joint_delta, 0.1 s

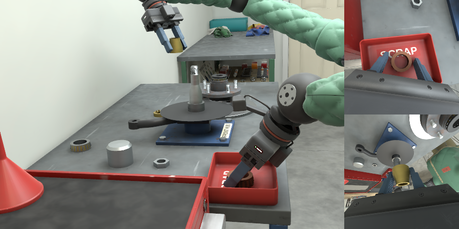R joints 127 52 -111 100 -32 85 -76, 690 -214 230, -30 50 -81, -86 -51 0, 42. L joints 125 67 -123 135 -100 49 33, 632 225 21, 46 -37 -81, -63 -78 0, 68. Torso joints 447. Camera 827 935 373, -9 -95 -29, -99 12 -7

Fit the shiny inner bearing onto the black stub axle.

R500500500500500500500490 L515499507497526510490507
